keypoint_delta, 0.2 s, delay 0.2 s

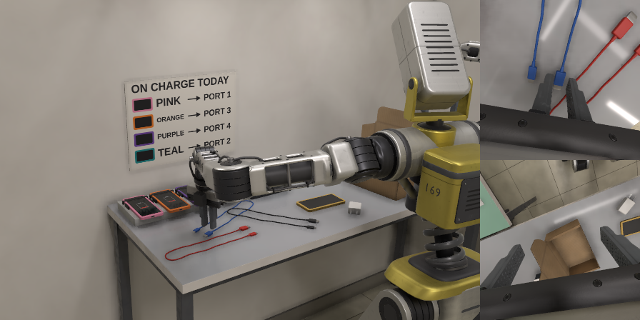R 635 379 1528, 0 100 0, -91 0 -42, 110. L -79 660 1308, 4 100 7, 84 0 -54, 20. Base. Camera 1518, 1 33 94, 100 -2 0

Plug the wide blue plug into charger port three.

R500500500 L498521498505499507504499507 B500500500
